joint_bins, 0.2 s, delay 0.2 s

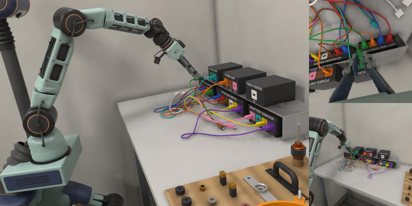R joints -10 24 25 86 -32 41 36, 639 279 135, 57 13 -81, -22 98 0, 14. Torso joints 145. Base. Camera 464 -976 444, -2 95 -32, 99 -3 -14

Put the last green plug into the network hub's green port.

128 138 132 112 125 136 126 0 128 128 128 128
